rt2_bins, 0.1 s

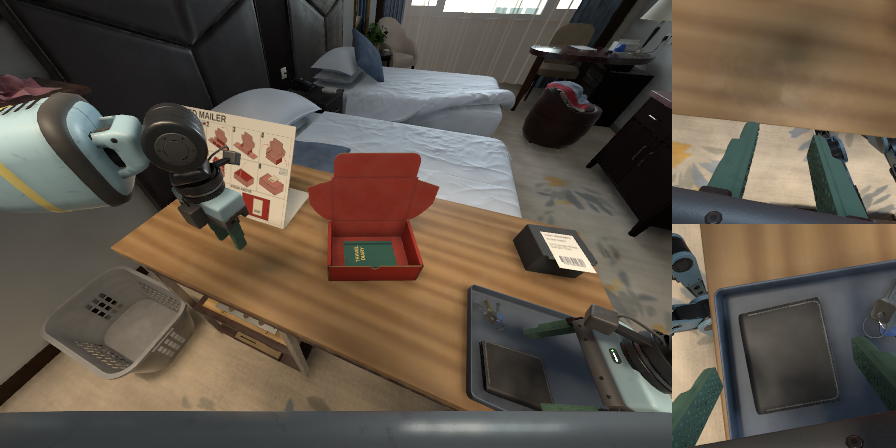R 267 -351 84, 12 38 -92, 95 -31 0, 105. L 472 210 181, 0 0 -100, -48 -88 0, 40. Base. Head 0 47. Camera 186 0 528, 68 0 -73, 0 -100 0

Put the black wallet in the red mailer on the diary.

0 128 127 117 128 128 128 15 128 128 128 128 128 128 162 128 128 128 128 128
